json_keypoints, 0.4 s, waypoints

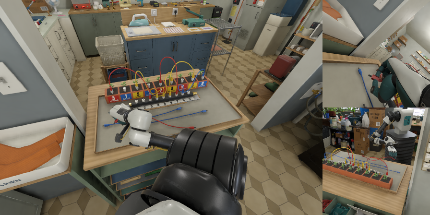R 428 -358 110, 40 -19 -90, 91 -4 41, 2, tips 19 34 106, 19 56 107, 6 45 63, -10 43 56, -22 41 51. Base. Head -62 45. Camera 37 -76 645, 32 -62 -71, -88 -47 1
{"arm": {"points": [380.4, -335.4, 217.4, 418.7, -357.4, 105.3, 438.3, -358.2, 114.2], "thumb": [18.6, 34.2, 106.4], "index": [18.6, 56.5, 107.2], "middle": [6.2, 45.0, 62.9], "ring": [-9.6, 42.7, 55.7], "little": [-21.8, 41.4, 50.7]}, "base": [0.0, 0.0, 0.000], "head": [-1.078, 0.785]}

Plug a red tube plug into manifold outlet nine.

{"arm": {"points": [379.2, -343.9, 221.8, 422.1, -374.9, 113.6, 440.1, -373.4, 122.2], "thumb": [19.5, 44.1, 101.4], "index": [20.6, 47.5, 102.2], "middle": [6.2, 46.0, 60.9], "ring": [-10.6, 43.7, 54.7], "little": [-21.7, 42.4, 49.7]}, "base": [0.0, 0.0, 0.001], "head": [-1.077, 0.785]}
